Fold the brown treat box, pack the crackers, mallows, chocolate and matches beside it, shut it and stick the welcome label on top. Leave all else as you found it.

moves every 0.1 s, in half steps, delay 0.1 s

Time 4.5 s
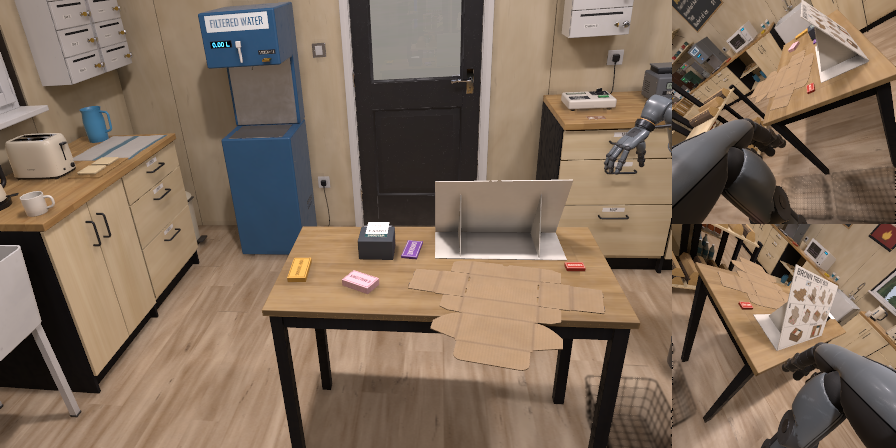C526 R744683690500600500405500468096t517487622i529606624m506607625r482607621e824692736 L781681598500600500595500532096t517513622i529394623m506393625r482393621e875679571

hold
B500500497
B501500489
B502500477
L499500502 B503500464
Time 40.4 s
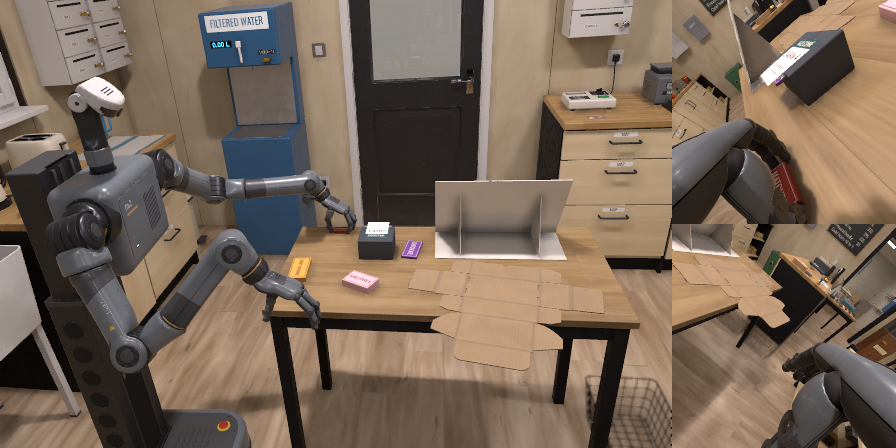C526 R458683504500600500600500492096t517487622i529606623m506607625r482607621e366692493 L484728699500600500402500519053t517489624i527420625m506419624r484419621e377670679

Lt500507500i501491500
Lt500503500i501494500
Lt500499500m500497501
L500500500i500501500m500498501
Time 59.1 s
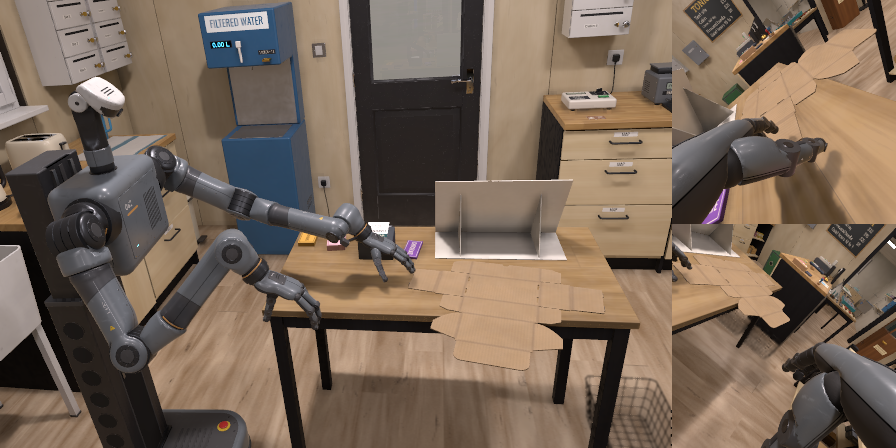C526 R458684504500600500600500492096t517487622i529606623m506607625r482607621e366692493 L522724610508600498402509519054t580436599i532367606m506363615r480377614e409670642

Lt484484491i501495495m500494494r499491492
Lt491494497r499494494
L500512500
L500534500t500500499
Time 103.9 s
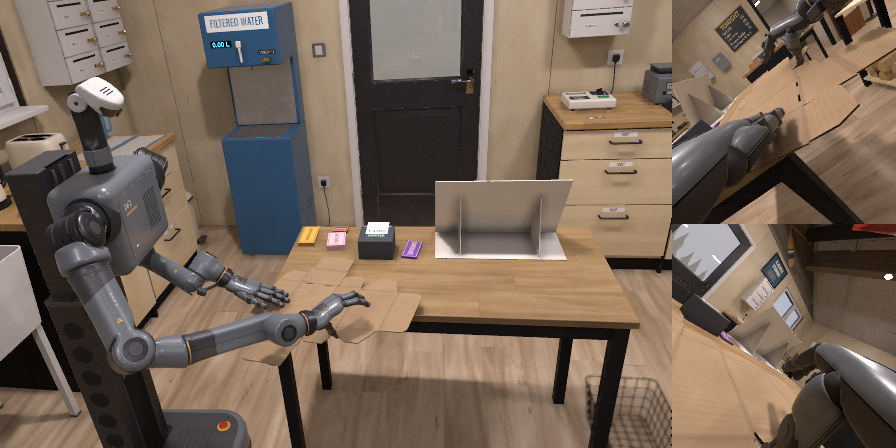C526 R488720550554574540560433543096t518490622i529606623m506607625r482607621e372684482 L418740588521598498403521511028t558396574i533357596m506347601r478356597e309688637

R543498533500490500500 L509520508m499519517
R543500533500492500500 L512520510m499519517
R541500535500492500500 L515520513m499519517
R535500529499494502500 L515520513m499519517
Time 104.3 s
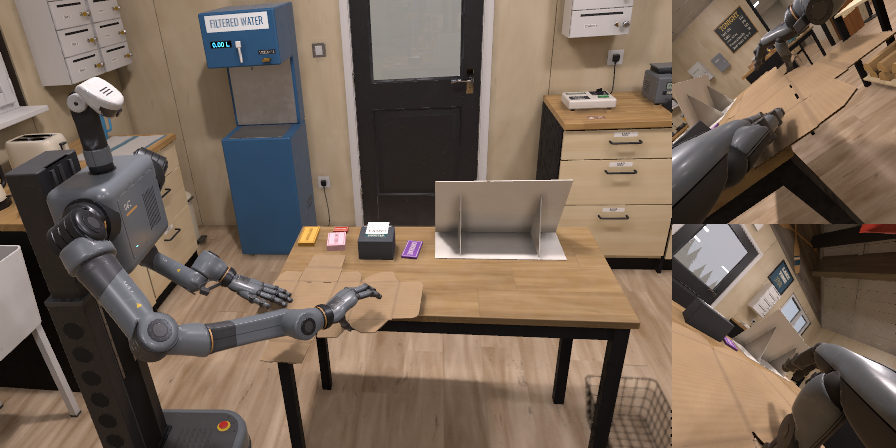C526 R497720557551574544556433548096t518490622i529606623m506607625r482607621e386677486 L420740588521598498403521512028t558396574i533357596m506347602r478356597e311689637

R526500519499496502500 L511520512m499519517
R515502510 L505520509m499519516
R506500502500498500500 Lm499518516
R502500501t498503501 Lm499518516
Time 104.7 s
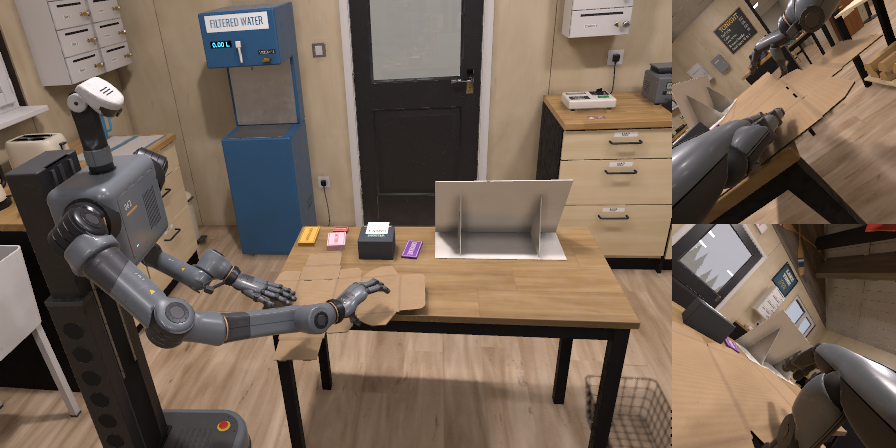C526 R503720562549574545555433550096t518490622i529606623m506607625r482607621e393673490 L423740590521598498403521513027t558396574i533357596m506348602r478356597e313690638

Lm499518515
Lm499517515
Lm499517515
Lm499517515
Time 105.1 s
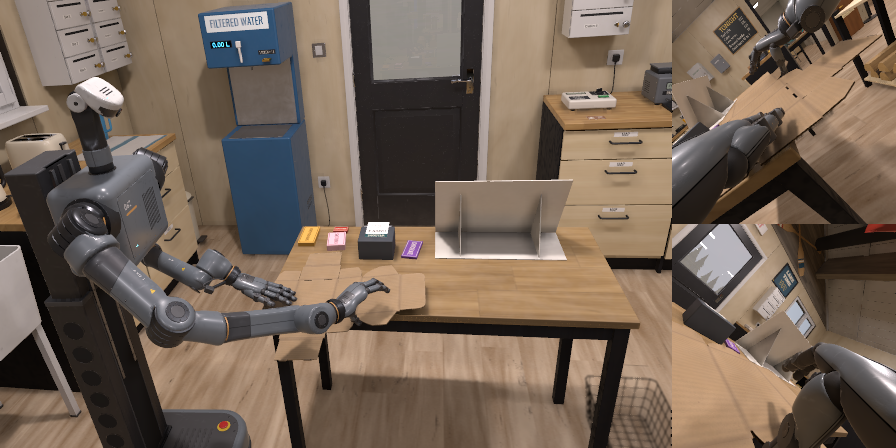C526 R503720562549574546554433550096t517490622i529606623m506607625r482607621e393672490 L423740590521598498403521513027t558396574i533357596m506348602r478356597e313690638

Rt499502500 Lm499517515
Lm499517515
Lm499517515
Rt499501500 Lm499516515
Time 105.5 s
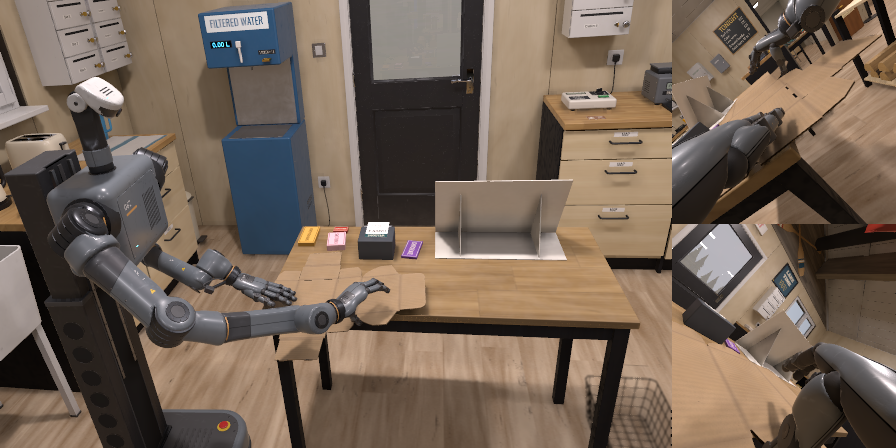C526 R503720562549574546554433550096t517491622i529606623m506607625r482607621e393672490 L423740590521598498403521513027t558396574i533357596m506348602r478356597e313690638

Lm499516514
Lm499516514
Lm499516515
Rt500501500 Lm499516515
Lm499516515
Lm499516515
Lm499516515
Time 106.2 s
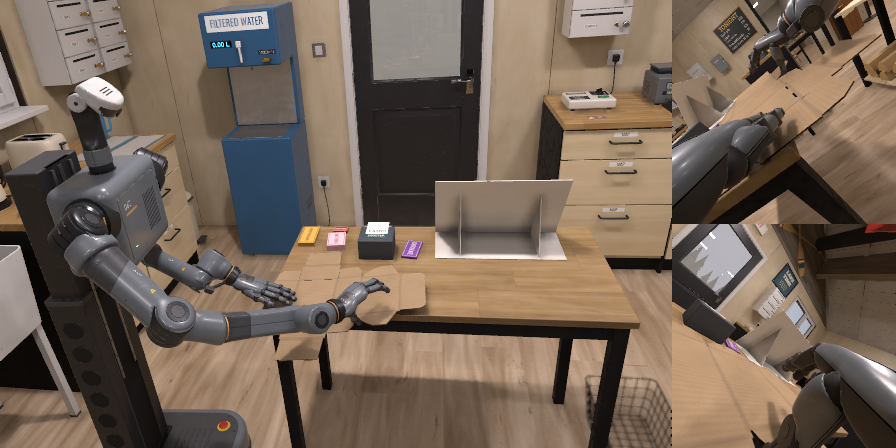C526 R503720562549574546554433550096t517491622i529606623m506607625r482607621e393672490 L423740590521598498403521513028t558396574i533357596m506347602r478356597e313690638

Lm499517515
Lm499517514
Lm499517514
Rt501501500 Lm499516514
Lm499516515
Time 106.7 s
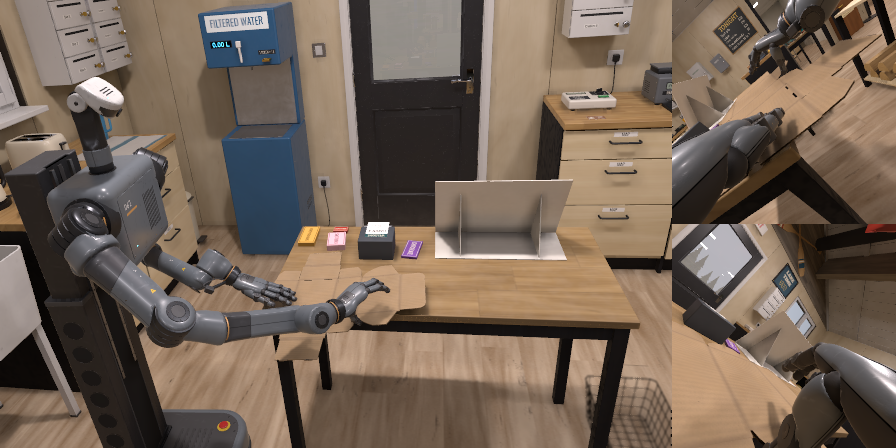C526 R503720562549574546554433550096t517491622i529606623m506607625r482607621e393672490 L423740590521598498403521513028t558396574i533357596m506348601r478356597e313690638

Lm499516515
Lm499516515
Lm499517516
Lm499517516
Lm499517515
Lm499517515
Lm499517515
Lm499516515
Lm499516515
Lm499516515
Lm499516515
Lm499516515
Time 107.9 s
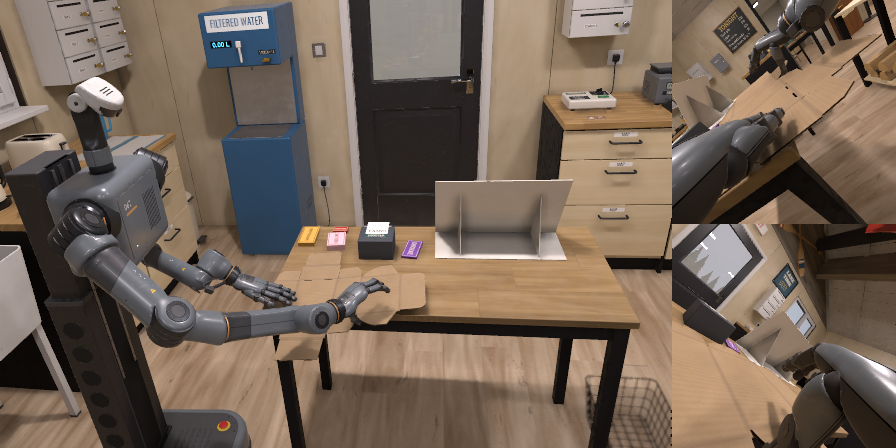C526 R503720562549574546554433551096t518492622i529606623m506607625r482607621e393672490 L423740590521598498403521512028t558396574i533357596m506347601r478356597e313690638

Lm499516515
Lm499516515
Lm499516515
Lm499516515
Lm499516515
Lm499516515
Lm499517515
Lm499517515
Lm499517515
Lm499516515
Lm499516515
Lm499516514
Lm499516515
Lm499516515
R503502500 L499520504m499516515
R504502495 L499526504m499516515
R508504491 L499530507m499516515
R510504488 L498528506m499517515
R511504483 Lm499517516
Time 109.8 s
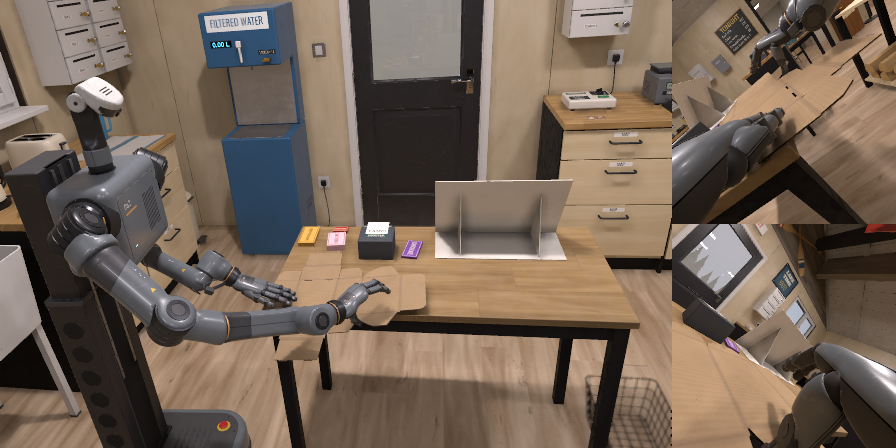C526 R504721561549574546554433551096t519491622i529606623m506607625r482607621e394672490 L423740590522598498403522513028t558396574i533357596m506346600r478355597e313690638

R511504481 Lm499518516
R508504475 Lm499518516
R505502465t499501500 Li500501501m499518517
R500490456t499501500 Lm499518517
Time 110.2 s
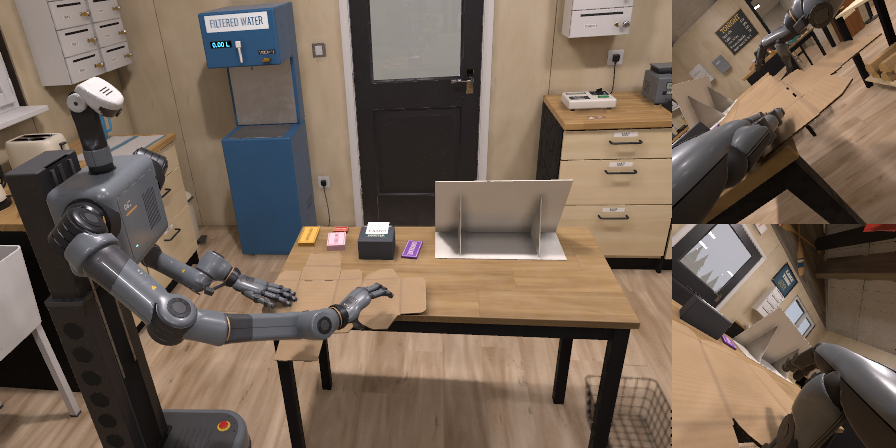C526 R505721556549574546554433550096t518491622i529606623m506607625r482607621e395670489 L423741590522598498403522512028t558396574i533357596m506346600r478355596e313690638

R490462447496498505500t499500500 L498524506m499519517
R476448441492496509500t499496500 Li500501502m499519517
R462472440486492517500 Lm499519517
R448510441479488525500t500496500 Lm499519517
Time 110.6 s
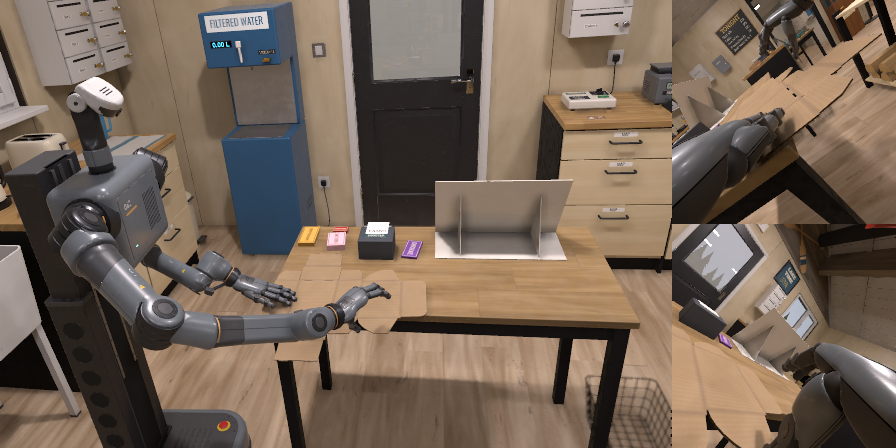C526 R502714545546577544556436553096t517491622i529606623m506607625r482607621e393663477 L423741590522598498403522512028t558396574i533357596m506346600r478355596e313690638

R444524443477488528500t500499500 Li500502503m499520518r500502502
R445528444477488530500 Li500504504m499520518
R447528442477486530500 Lm499520518
R448526444477488528500 Li500501500m499520517
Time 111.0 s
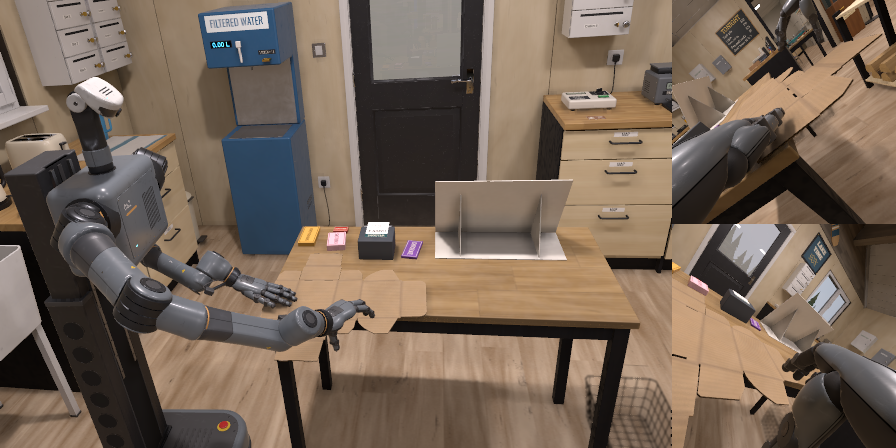C526 R488718530524592532561460568096t517488622i529606623m506607625r482607621e393643465 L423740590522597498403522512027t558396574i533358598m506347601r478356597e313690638

R456522453481490523500 Li500500499m499519517
R467516467487492518500 Li500500498m499519517
R486510483 Li500500498m499519516
R498506496496498505500 Li500500498m499519517
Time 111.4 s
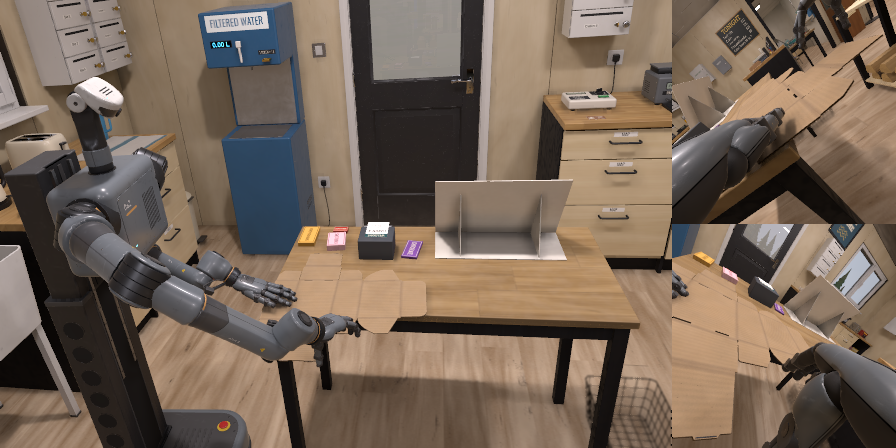C526 R478722520509597521562478576096t517488622i529606623m506607625r482607621e396629465 L423740590522597498403523512027t558396574i533358598m506347601r478356597e313690638

Li500500498m499519517
Li500500497m499519517
Lm499519517r500500501
R504500501 Li500500496m499519517
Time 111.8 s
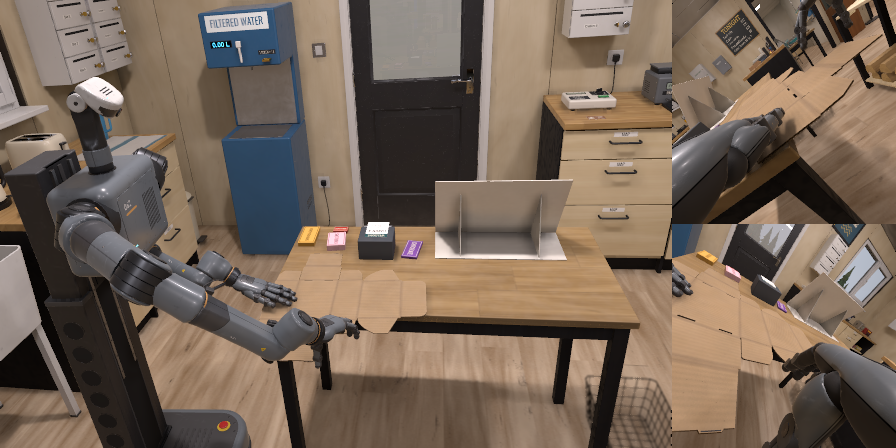C526 R478723520508598520561479576096t517488622i529606623m506607625r482607621e397627465 L423740590522597498403522512028t558396574i533357597m506347601r478356597e313690638

Li500501498m499519517r500500501
R505502504 Li500501501m499520517
Li500500502m499520517
Li500499501m499520518
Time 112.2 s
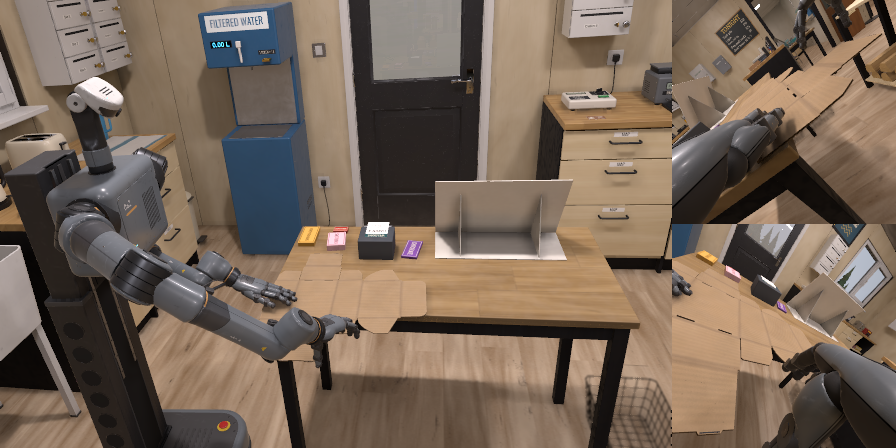C526 R478722520508598520561479576096t517488622i529606623m506607625r482607621e397627465 L423740590522597498403522512027t558396574i533359594m506346601r478356597e313690638

R503502500 Li500500502m499520518r500500499
Li500501503m499520518r500501500
Li500501502m499520518r500500499
Lm499520518
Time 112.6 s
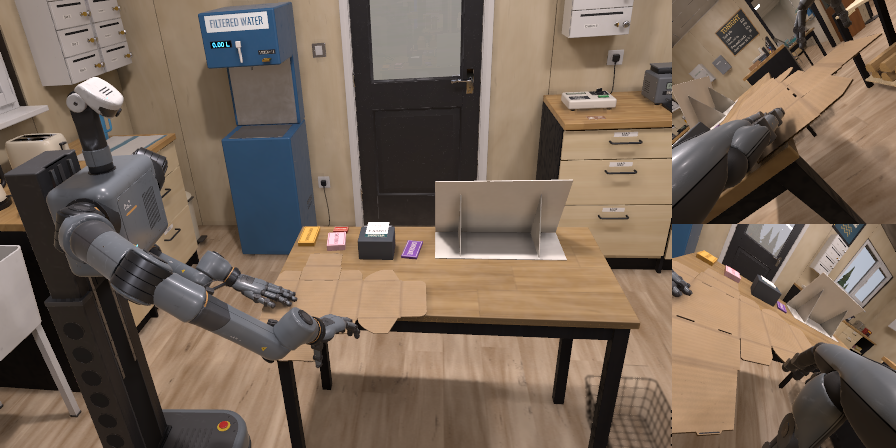C526 R478722520508598520561479576096t517488622i529606623m506607625r482607621e397627465 L423740590522597498403522512028t558396574i533357596m506347601r478356598e313690638

Li500499500m499520518r500499498
Lm499520518r500499498
Lm499520518r500499497
Lm499521518r500499497
Lm499521518r500499496
Li500499499m499521518r500498495
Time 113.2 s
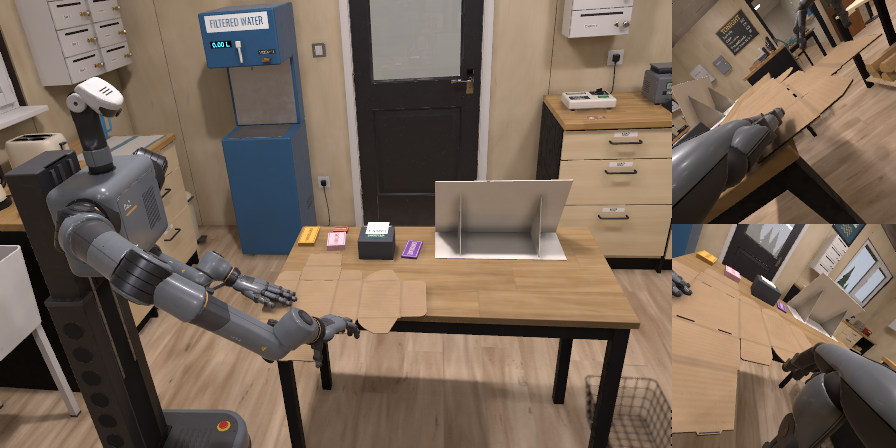C526 R478722520508598520561479576096t517488622i529606623m506607625r482607621e397627465 L423740590522597498403522512028t558396574i533357596m506347601r478356598e313690638

Li500501501m499521518r500498495
Li500500499m499521518r500499499
Lm499521518r500500502
Lm499521518
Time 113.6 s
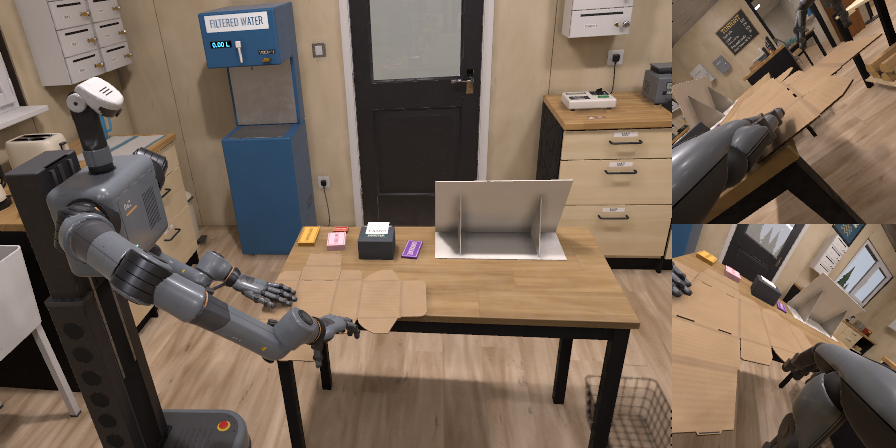C526 R478722520508598520561479576096t517488622i529606623m506607625r482607621e397627465 L423740590522597498403522512028t558396574i533357596m506347601r478354593e313690638

Li500501501m499521518r500502503
Lm499522518
Lm499522518
Li500501501m499522518
Li500501501m499522519
